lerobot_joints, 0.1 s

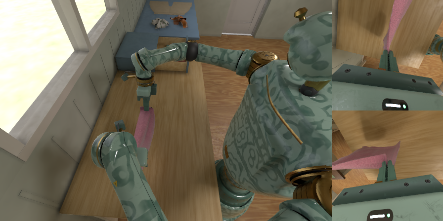R joints 89 31 -71 89 130 -118 96, 518 -118 278, -1 20 -98, 2 -98 -21, 3. L joints 90 34 -69 90 132 -116 9, 521 134 296, 1 -26 -97, -100 -9 1, 3. Torso joints 354. Base. Camera 407 328 813, 4 -63 -77, -100 -8 2
{"right_j1.pos": 89.2, "right_j2.pos": 30.7, "right_j3.pos": -70.9, "right_j4.pos": 88.9, "right_j5.pos": 130.0, "right_j6.pos": -117.7, "right_j7.pos": 96.2, "right_grip.pos": 3, "left_j1.pos": 89.9, "left_j2.pos": 34.0, "left_j3.pos": -69.0, "left_j4.pos": 89.6, "left_j5.pos": 131.8, "left_j6.pos": -116.4, "left_j7.pos": 9.3, "left_grip.pos": 3, "t1.pos": 354.1, "forward.pos": 0.0, "left.pos": 0.0, "turn_left.pos": 0.0}

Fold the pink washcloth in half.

{"right_j1.pos": 85.7, "right_j2.pos": 34.2, "right_j3.pos": -71.2, "right_j4.pos": 97.5, "right_j5.pos": 126.8, "right_j6.pos": -114.0, "right_j7.pos": 98.5, "right_grip.pos": 2, "left_j1.pos": 86.8, "left_j2.pos": 37.5, "left_j3.pos": -69.5, "left_j4.pos": 97.8, "left_j5.pos": 129.4, "left_j6.pos": -113.2, "left_j7.pos": 12.2, "left_grip.pos": 3, "t1.pos": 354.1, "forward.pos": 0.1, "left.pos": 0.1, "turn_left.pos": 0.0}
